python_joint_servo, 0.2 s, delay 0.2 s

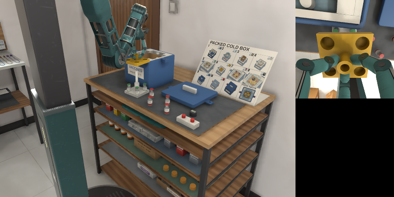R joints -23 13 127 32 -109 147, 381 189 1092, 1 0 -100, -26 -97 0, 21, tips 0 -19 152, 17 10 152, -15 9 152. Torso joints 839. Base. Camera -265 -881 1438, 50 75 -44, 83 -56 0
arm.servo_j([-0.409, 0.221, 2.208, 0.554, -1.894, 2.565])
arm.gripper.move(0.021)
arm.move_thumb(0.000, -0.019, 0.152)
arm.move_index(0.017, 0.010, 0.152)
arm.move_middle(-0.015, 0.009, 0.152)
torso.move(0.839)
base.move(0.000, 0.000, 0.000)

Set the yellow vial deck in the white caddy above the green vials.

arm.servo_j([-0.404, 0.155, 2.148, 0.549, -1.787, 2.503])
arm.gripper.move(0.006)
arm.move_thumb(0.000, -0.007, 0.147)
arm.move_index(0.001, 0.001, 0.144)
arm.move_middle(0.000, 0.000, 0.143)
